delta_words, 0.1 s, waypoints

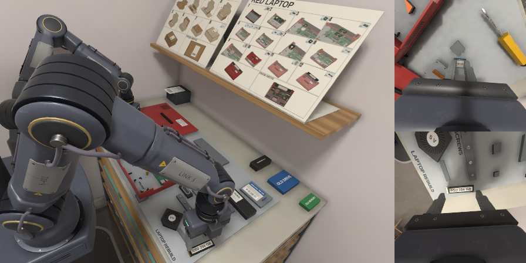R 72 567 327, 0 100 0, 89 0 45, 75. L -284 601 913, 0 100 0, -98 0 18, 20. Base. Camera 620, 5 55 83, 100 -10 0

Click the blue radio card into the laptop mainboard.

R right 0 ccw 1 L up 40 ccw 1 close 1 B500500500
